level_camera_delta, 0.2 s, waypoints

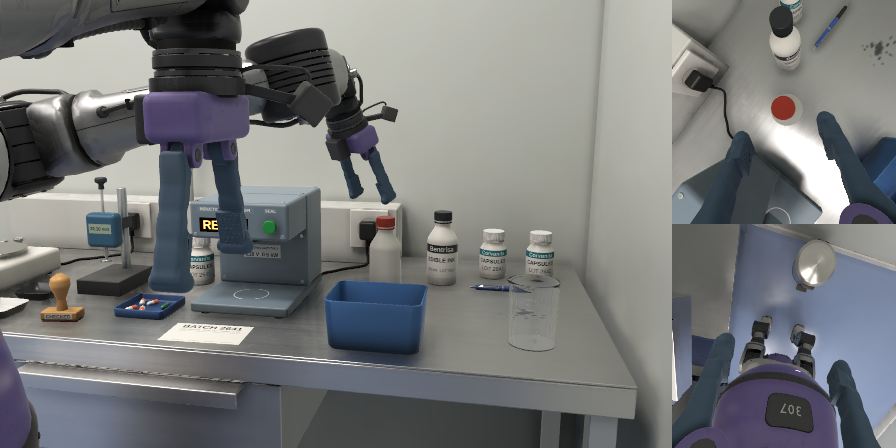R -100 113 471, 0 100 0, -23 0 -97, 100. L 61 152 1117, 33 91 27, 63 0 -78, 70. Camera 344, 0 19 98, 100 1 0

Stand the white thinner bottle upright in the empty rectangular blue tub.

R500500500 L512508505502493497500
